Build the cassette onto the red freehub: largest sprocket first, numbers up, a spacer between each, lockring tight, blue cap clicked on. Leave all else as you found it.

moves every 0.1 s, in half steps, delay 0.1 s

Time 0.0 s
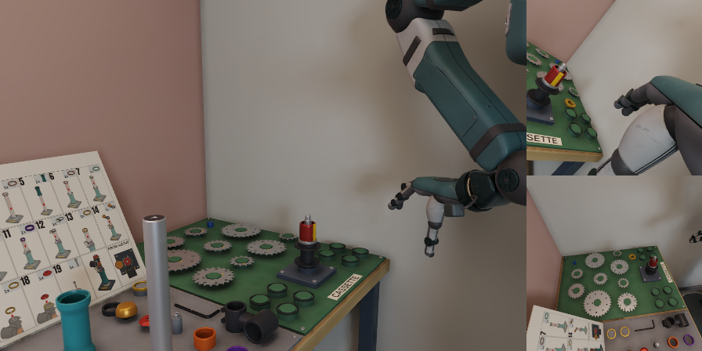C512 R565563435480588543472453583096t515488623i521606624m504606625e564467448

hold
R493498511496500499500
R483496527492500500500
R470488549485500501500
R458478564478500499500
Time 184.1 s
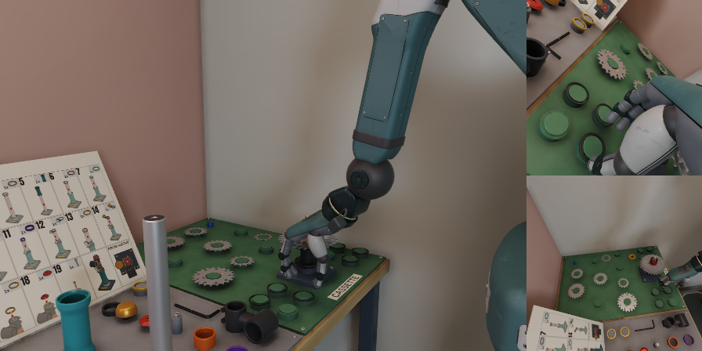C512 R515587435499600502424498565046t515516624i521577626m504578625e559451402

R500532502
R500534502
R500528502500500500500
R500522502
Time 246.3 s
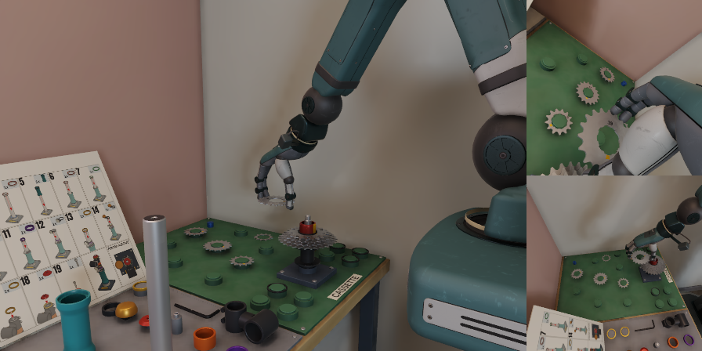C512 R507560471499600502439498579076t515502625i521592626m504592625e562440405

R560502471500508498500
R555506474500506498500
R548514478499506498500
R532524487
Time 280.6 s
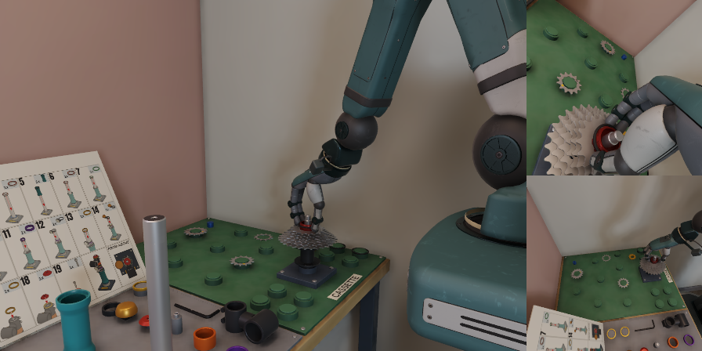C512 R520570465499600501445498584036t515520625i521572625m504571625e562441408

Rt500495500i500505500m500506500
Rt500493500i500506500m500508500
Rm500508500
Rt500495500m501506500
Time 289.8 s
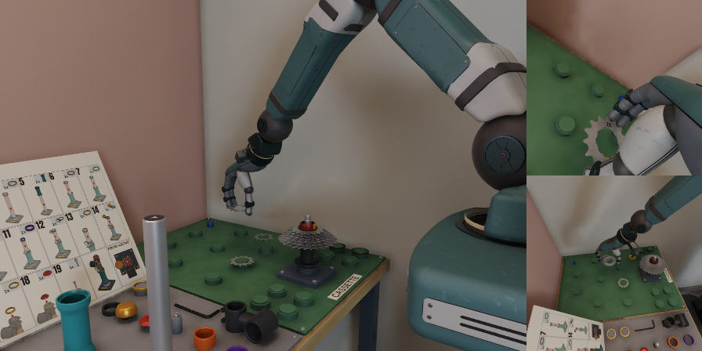C512 R485569496497600501440497580059t515507625i521581625m505582626e547453424

R575462435498504500500
R573464435498504500500
R570470438498504500500
R562478446498504500500
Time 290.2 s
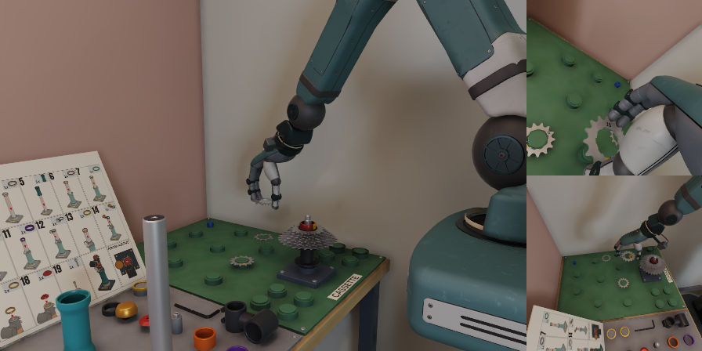C512 R501562482497600501442497582059t515507625i521581625m505581626e558443411

R554488453498504500500
R549496456498504500500t501505500
R549502458
R546508461499502498500
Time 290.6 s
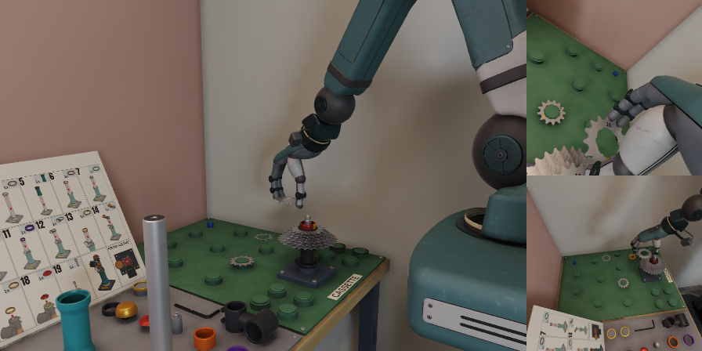C512 R512559471497600501445497583059t515507625i521581625m505581626e565439402

R538514468498504500500
R523524481
R510530490
R505534497
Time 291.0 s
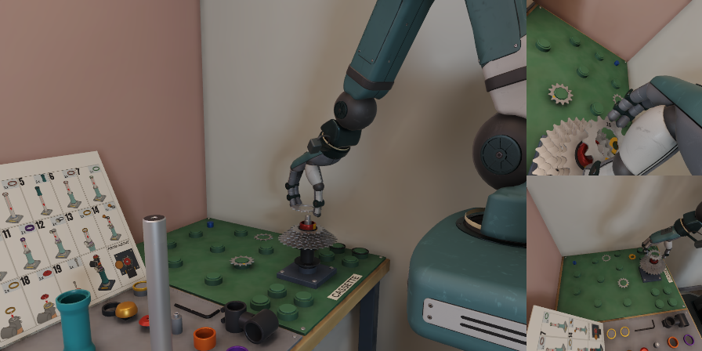C512 R519563465497600501447498585059t516507625i521581625m505581626e566439402

R502530500
R500518502
hold
hold
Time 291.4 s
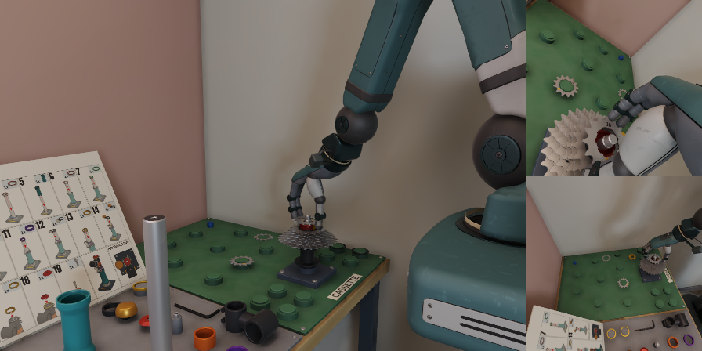C512 R519568465498600501447498585059t516507625i521581625m505581626e564440406

hold
R500502500
R500506500500498498500
R500508500
R500508500
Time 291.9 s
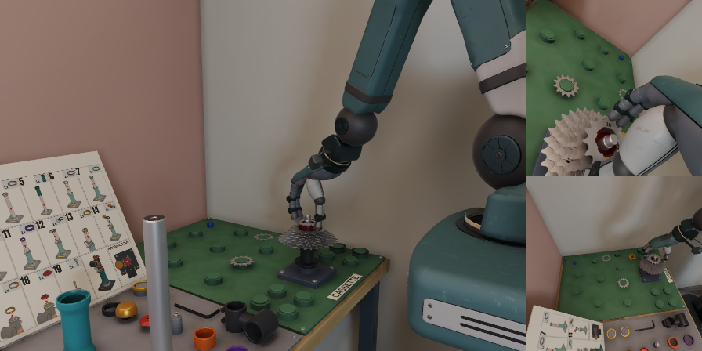C512 R519569465498600501446498584059t516507625i521581625m505581626e563440407

hold
hold
hold
R500502500
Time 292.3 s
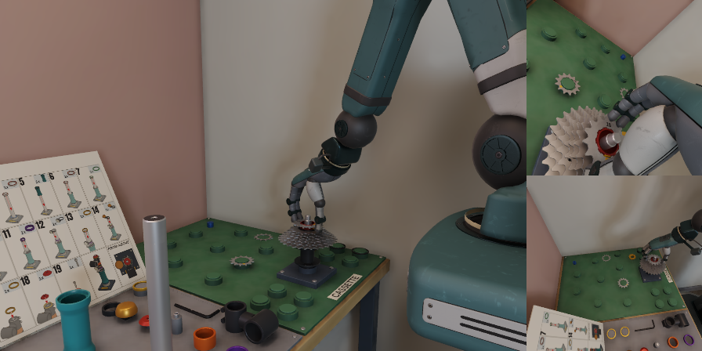C512 R519570465498600501446498584059t516507625i521581625m505581626e563441407

R500504500
hold
Rt500504500i500498500
Rt500501500i500499500m500499500
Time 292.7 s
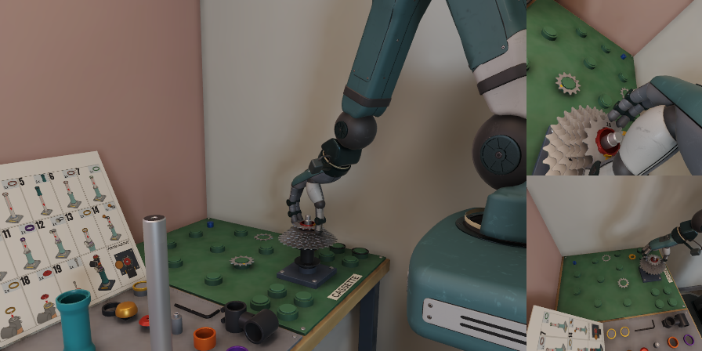C512 R519570465498600501446499584059t516507625i521581625m505581626e562441408

Rt500499500i500501500m500501500
Rt500497500i500503500m500503500
Rt500495500i500505500m500506500
Rt500492500i500511500m500511500
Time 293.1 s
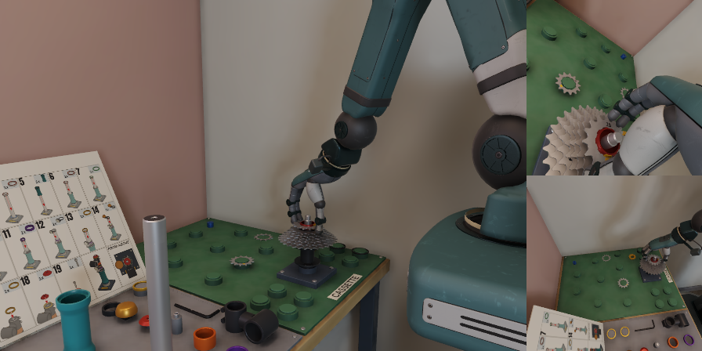C512 R519570465498600501446498584063t515505625i521583626m505583626e562441408

Rt500496500i500509500m500509500
Rt500499500
hold
hold
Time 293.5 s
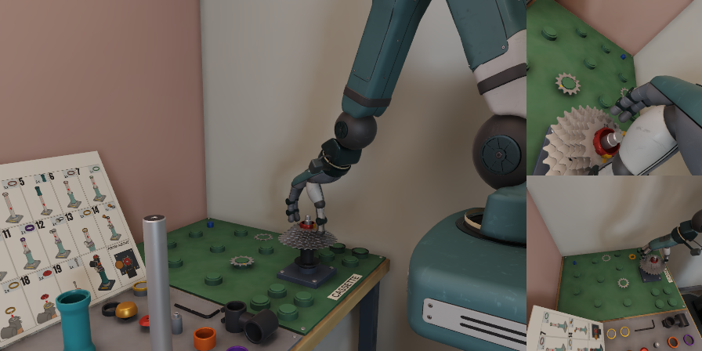C512 R519570465498600501446498584078t515500625i521593626m505593626e562441408

R500486500t500510500i500489500m500489500
R501468502t500511500
R511452507502502500500t500510500i500489500m500488500
R521446515502506500500t500509500i500496500m500495500
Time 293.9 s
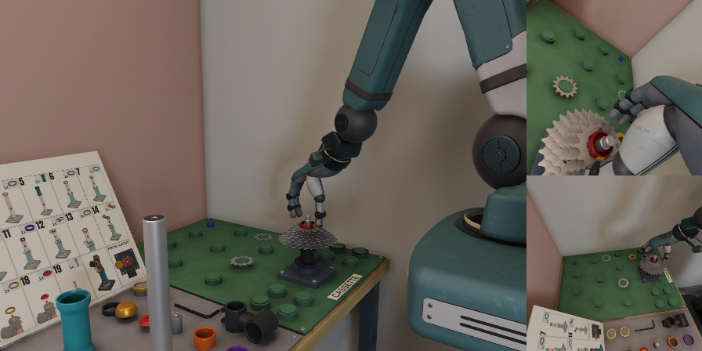C512 R521563466498600502447498585055t515511625i521581626m505581626e566439403

R546462533501510496500t500503500i500495500m500495500
R568484551501514494500t500502500
R579500559503516495500t500498500i500499500m500499500
R581506560504516493500t500505499i500497499m500498499
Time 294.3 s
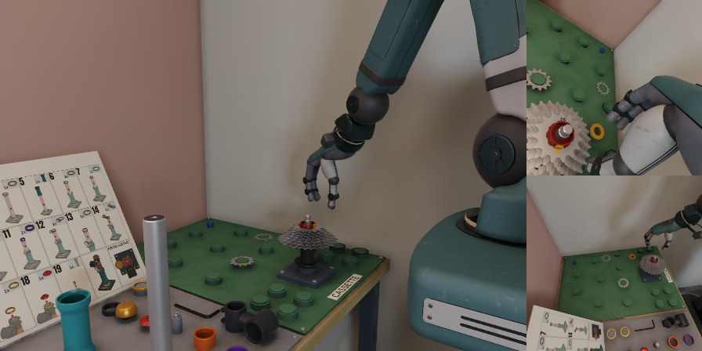C512 R532560475501600503455498589049t516514625i521578626m505578626e571438401

R578526555504514493500t500503500i500500499m500499500
R569550549504512493500t500505499i500497499m500498499
R556572542502508492500t499500500i500501500m499500500
R547582536502504492500
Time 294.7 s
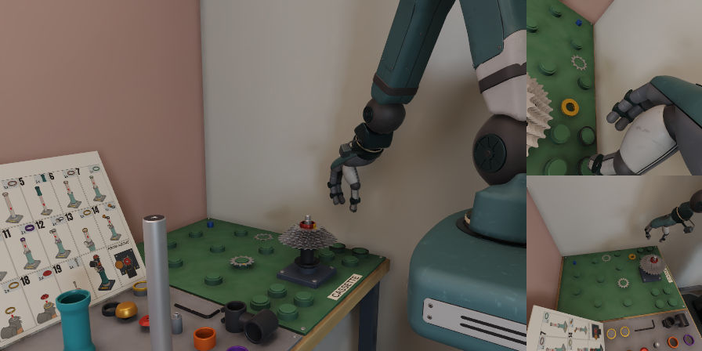C512 R546569485506600504462499593043t515518624i521576625m504576625e570441413

R541584528504502493500m500501500
R535578525503502495500t500499500
R528560519501502496500
R520540513501500496500
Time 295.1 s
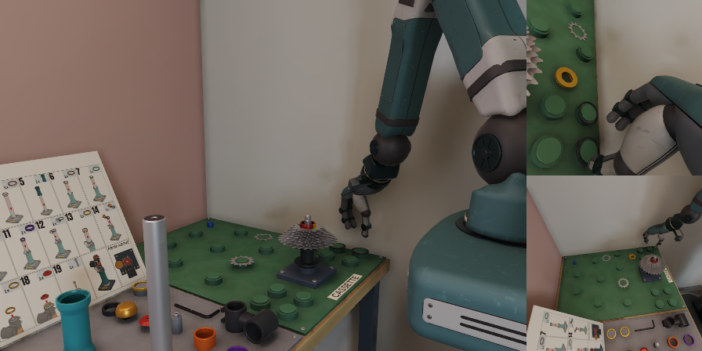C512 R553585490511599505464499593046t515516624i521577625m504577625e569450430

R511520507
hold
hold
hold
R500516500
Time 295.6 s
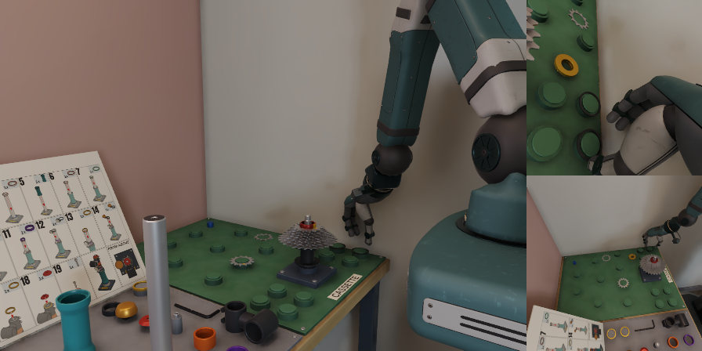C512 R554587491512599505463499593046t515516624i521577625m504577625e569452433

R500530502
R499534504
R498528501
R498522500
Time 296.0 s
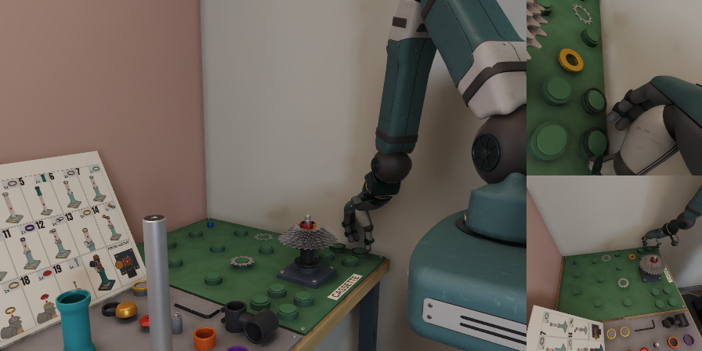C512 R554593492512599505463499593046t515516624i521577625m504577625e567457438

R500518500
R500510500
R500504500
hold
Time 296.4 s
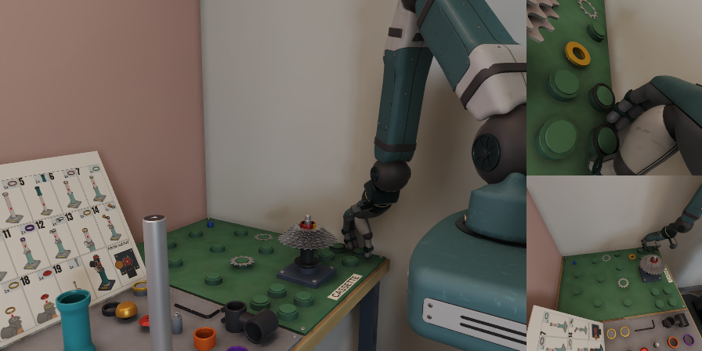C512 R554596491512599505463499593046t515516624i521577625m504577625e567459440

Rt500505500i500496500m500495500
hold
Rt500505500i500496500m500495500
Rt500504500i500496500m500495500
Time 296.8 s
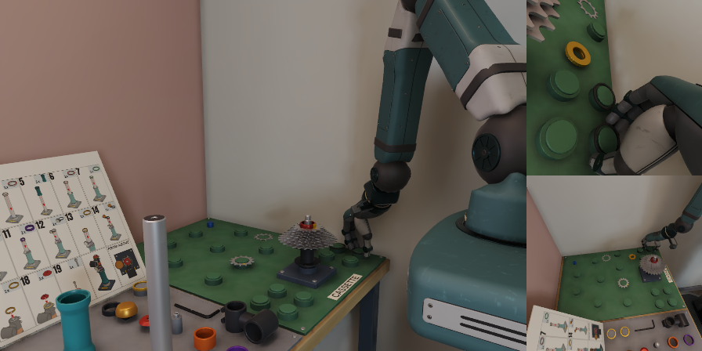C512 R554596491512599505463499593038t515520624i521573625m504573625e567459440

Rt500499500m500495500
Rt500501500i500501500m499500500
Rt500505499i500499500m500500499
Rt501508499
Ri500498500m500498500
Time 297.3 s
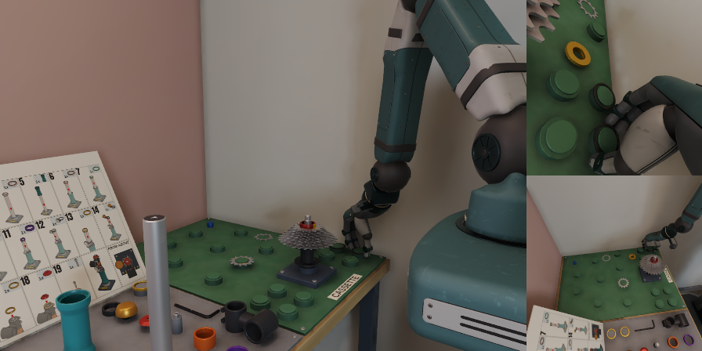C512 R554596491512599505463499593037t515521624i521572625m504572625e567459440

Rt500505500i500497500m500497500
hold
Rt500504499
Rt500505499
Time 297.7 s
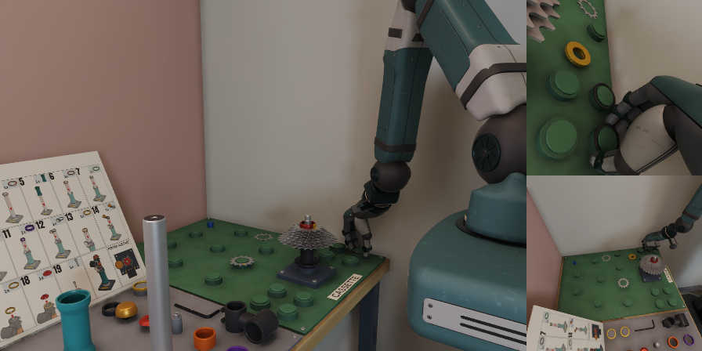C512 R554596491512599505463499593036t515521625i521572625m504572626e567459440

R500498500
R500490500
R500478500
R497462497
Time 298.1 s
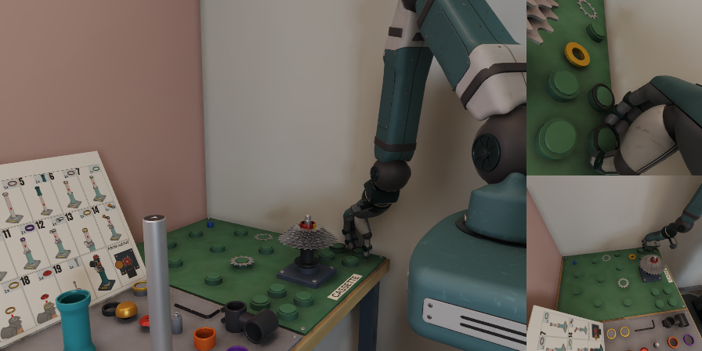C512 R554595492512599505463499593036t515521624i521572626m504572626e567457438

R490450491500496500500
R474436480500492500500
R460428468500488500500
R450424460500484500500
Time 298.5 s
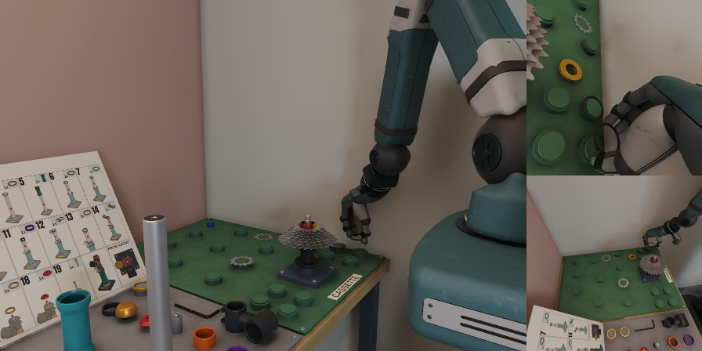C512 R550583489511599506460499592036t515521624i521572626m504572626e568448426

R444422456500482500500
R442422456500482500500
R441426454498482500500
R441442454498482500500
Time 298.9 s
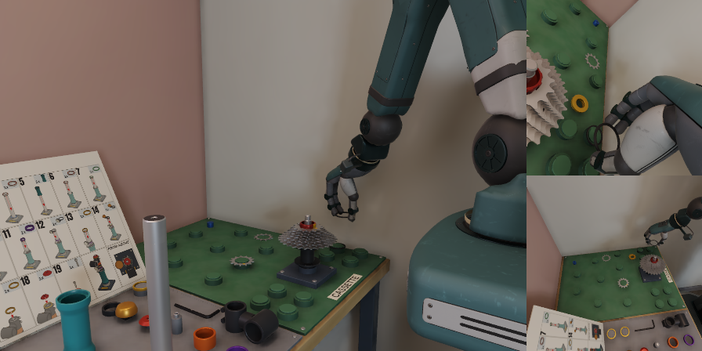C512 R539566480511599508448499585036t515521624i521572626m504572626e569439406

R440462455500482500500
R442480458500482502500
R444494458498482500500
R447506461498482500500
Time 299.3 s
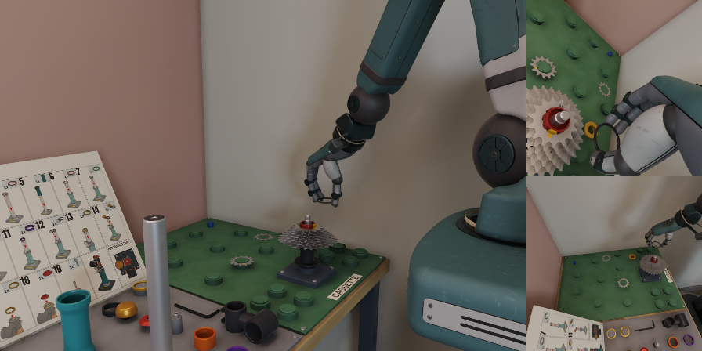C512 R528559471510599509437499578036t515521624i521572626m504572626e570437398

R455516465500486500500
R470526477500492502500
R484530488500496502500
R493532496
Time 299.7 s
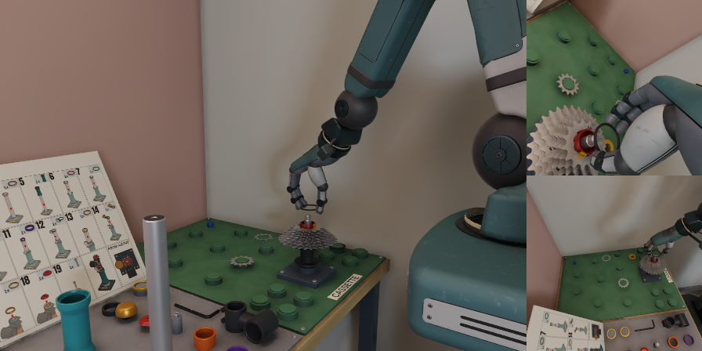C512 R520564465509599510430499572036t515521624i521572626m504572626e566438401

R496530499
R500518498
R500506498
R500500500
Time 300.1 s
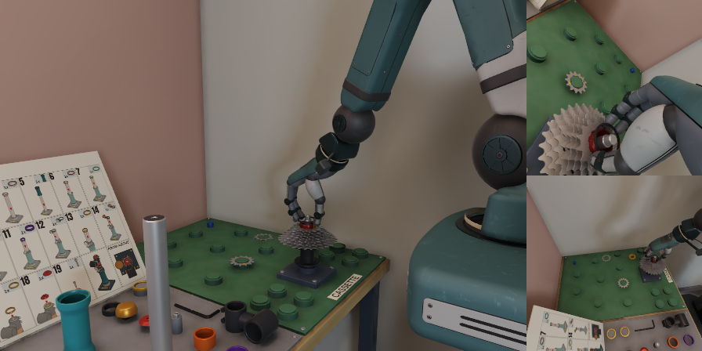C512 R520568465509599510430499572036t515521624i521572626m504572626e564440405

hold
hold
R500502500500498498500
R502504500
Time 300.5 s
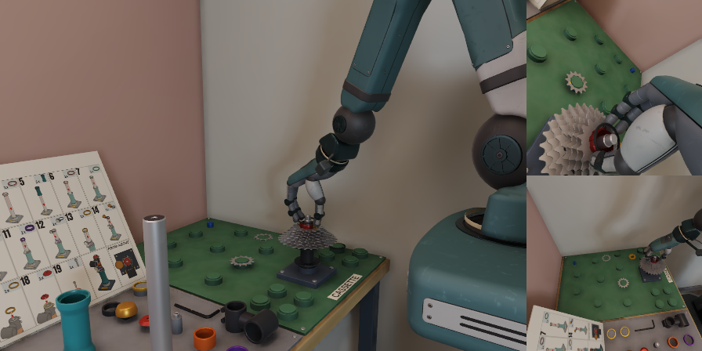C512 R520568465508599510430499571036t515521624i521572626m504572626e563440405

R502506500
R500508500
hold
Rt499503499m500498499
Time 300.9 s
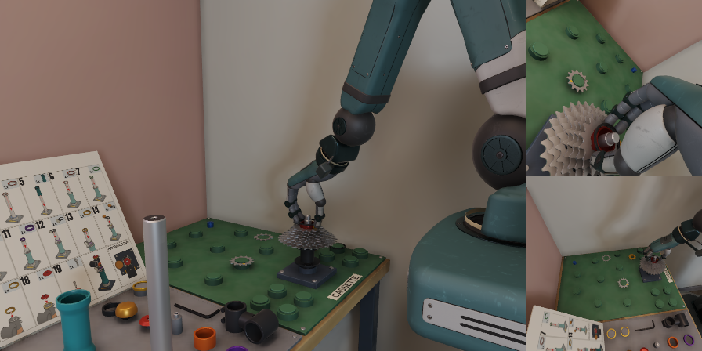C512 R520569465509599510429499571036t515521624i521572625m504572626e563440406

Rt500501500i500499500m500499500
Rt500499500i500501500m500501500
Rt501497500i500504500m500504500
Rt501495500i500506500m500506500
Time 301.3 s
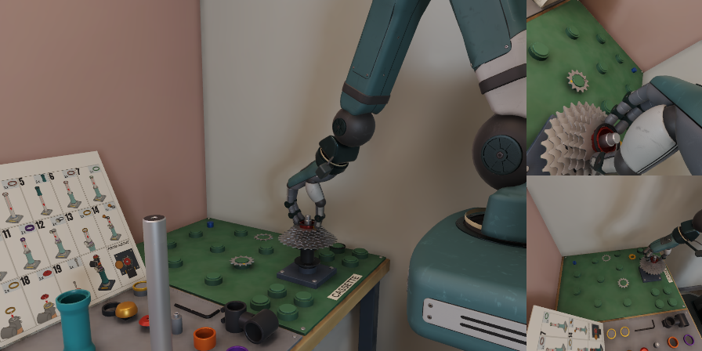C512 R520569465509599510430499571037t515520624i521572625m504572626e563440406

Rt501494500i500508500m500506500
Rt500495500
Rt500499500
Ri499500500
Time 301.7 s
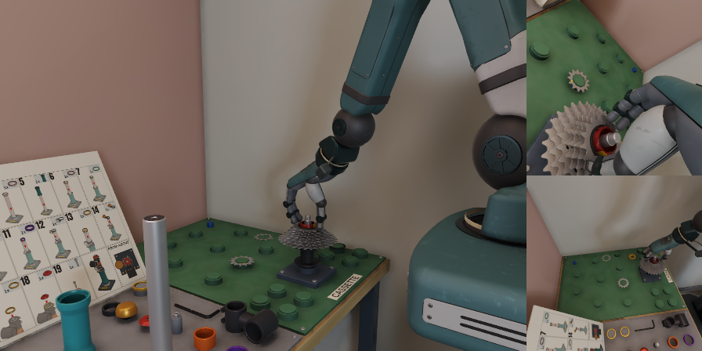C512 R520570465509599510429499571049t515515624i521579625m504579626e563440406

Ri500499500
hold
Ri500499500
hold
R500498500t500494500i500505500m500506500
R500484500t500492500i500508500m500508500
R498466501502500500500i500507500
R480452506501498502500
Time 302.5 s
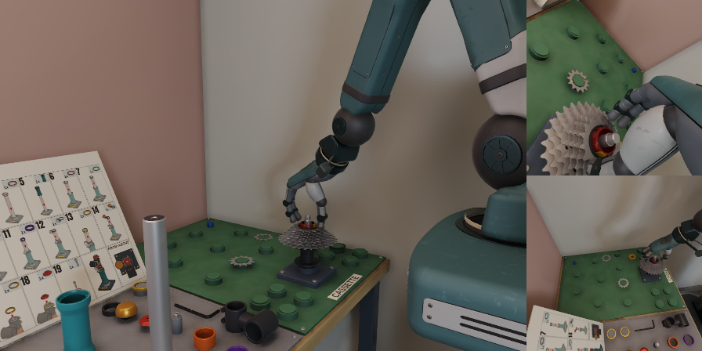C512 R520567465509599510429499571061t515509624i521585625m504585626e565439403

R457452509501496506500
R428470516502496509500
R406494524501496513500
R402522525501496515500
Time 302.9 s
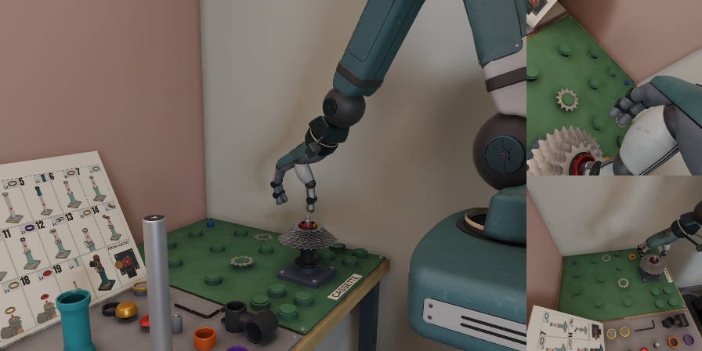C512 R509559468504599512428495569064t515507624i521587625m504587626e562439403

R407542520501498515500
R420562516501498513500
R431580513501500513500
R438586510501500513500
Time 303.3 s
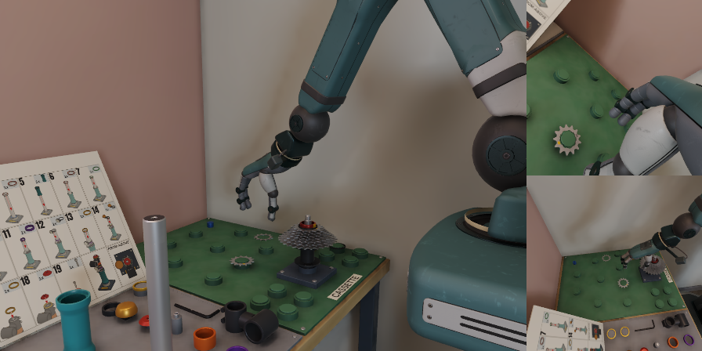C512 R490569472495599512428488568065t515507624i521587625m504587626e547449416

R444582510500500510500
R457564507500500508500
R472544504501500506500
R487522501
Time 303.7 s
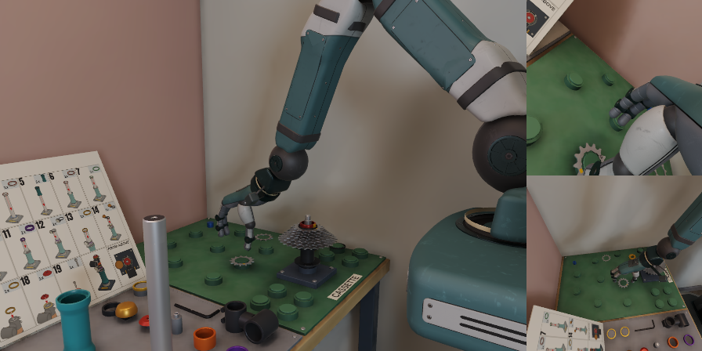C512 R479586475489599512429483568065t515507624i521587625m504587626e536459424

R496508501
hold
hold
hold
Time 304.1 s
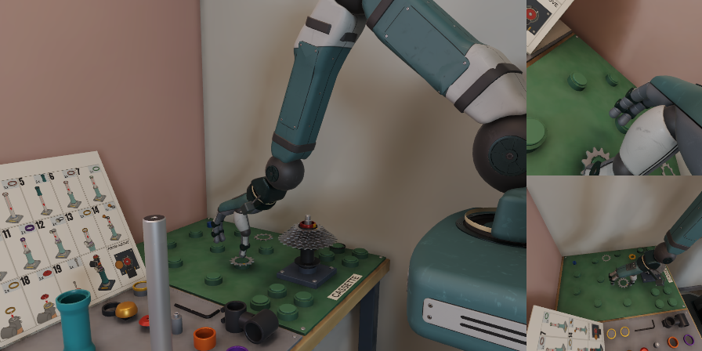C512 R478587475488599512429483568065t515507624i521587625m504587626e536460425

R498514500
R498528500
R498532501
R500528502
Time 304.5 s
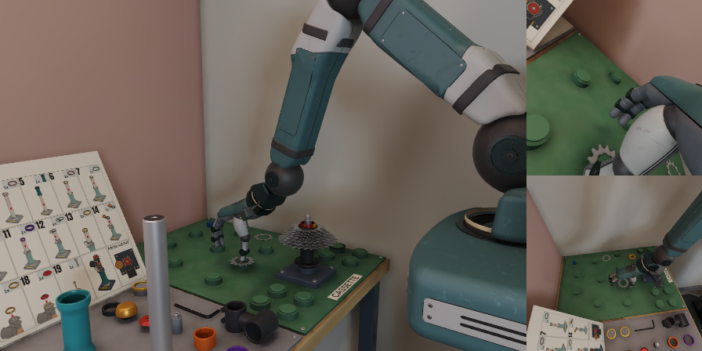C512 R478591475488599512429483568065t515507624i521587625m504587626e533464427

R501520504500502502500
R501514504
R500506508
R502502509
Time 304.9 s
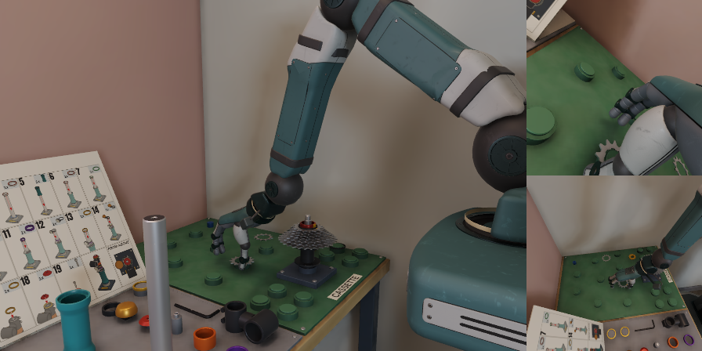C512 R478594476487598512430483569065t515507624i521587625m504587626e532466428

R504500507500502500500
R507498504
R510498502
R510500502t499500500
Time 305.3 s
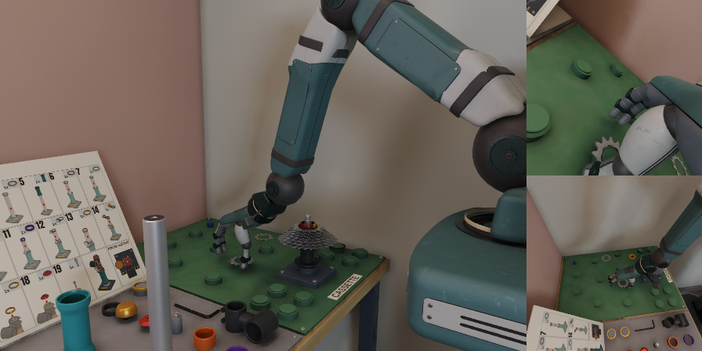C512 R479594477488598512430483570065t516507624i521587625m504587626e533466429

R509500504500502500500
R509500504
R509500504500502500500t499501500
R509500504
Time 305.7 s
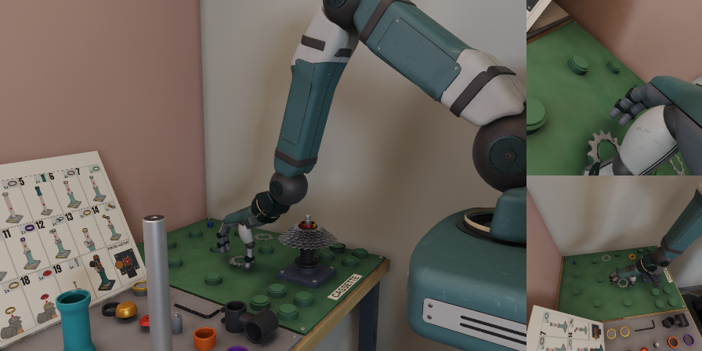C512 R481594478488598512431483571066t516506624i521587625m504587626e533466429

R509500506500502500500t499502500
R507500506
Rt499502500
R501500502
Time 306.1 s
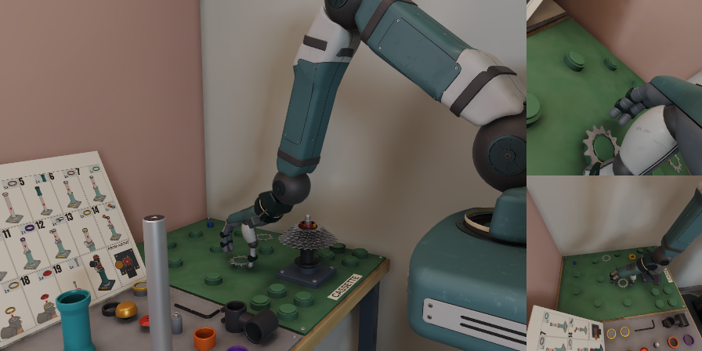C512 R483594478488598513432483571066t515506624i521587625m504587626e534466430

hold
hold
hold
R501500502
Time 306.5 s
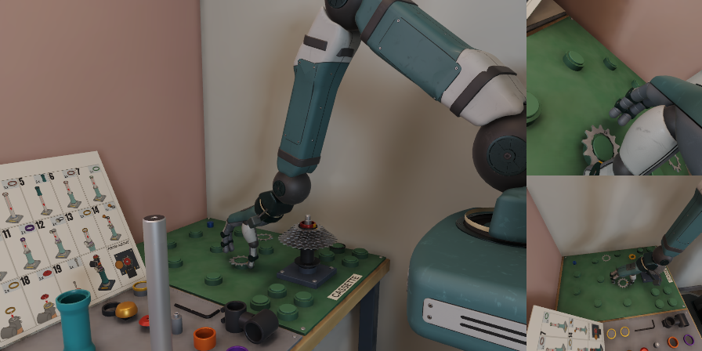C512 R483594479488598513432483571066t515506624i521587625m504587626e534466430

R505500503500502500500
R505500505t500503500
R505500505
R504502499497500497500
